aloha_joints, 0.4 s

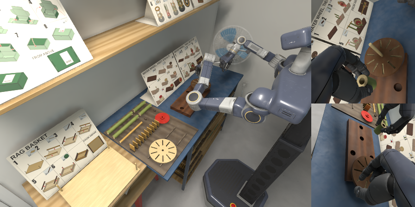R joints 63 78 -68 81 106 -90 -56, 483 -285 222, 0 0 -100, 26 97 0, 5, tips 15 32 125, 16 61 125, 6 44 74, -10 40 66, -22 39 60. L joints 9 77 -64 79 60 -77 17, 543 -71 232, 0 0 -100, -70 71 0, 18, tips 14 -28 125, 21 -59 126, 4 -63 126, -13 -55 122, -28 -57 109. Torso joints 623. Base. Camera -27 947 990, 54 -50 -67, -70 -72 -2
[0.164, 1.352, -1.113, 1.385, 1.053, -1.348, 0.299, 0.19, 0.014, -0.028, 0.125, 0.021, -0.059, 0.126, 0.004, -0.063, 0.126, -0.013, -0.055, 0.122, -0.028, -0.057, 0.109, 1.103, 1.364, -1.182, 1.421, 1.852, -1.568, -0.981, 0.05, 0.015, 0.032, 0.125, 0.016, 0.061, 0.125, 0.006, 0.044, 0.074, -0.010, 0.040, 0.066, -0.022, 0.039, 0.060, 0.623, 0.000, 0.000, 0.000]

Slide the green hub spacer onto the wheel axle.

[0.168, 1.351, -1.112, 1.390, 1.054, -1.348, 0.297, 0.04, 0.015, -0.038, 0.123, 0.021, -0.054, 0.125, 0.004, -0.060, 0.124, -0.013, -0.055, 0.122, -0.028, -0.057, 0.109, 1.101, 1.365, -1.182, 1.425, 1.851, -1.566, -0.976, 0.06, 0.014, 0.032, 0.125, 0.015, 0.061, 0.125, 0.006, 0.044, 0.075, -0.010, 0.041, 0.066, -0.021, 0.039, 0.060, 0.623, 0.026, -0.101, 0.071]
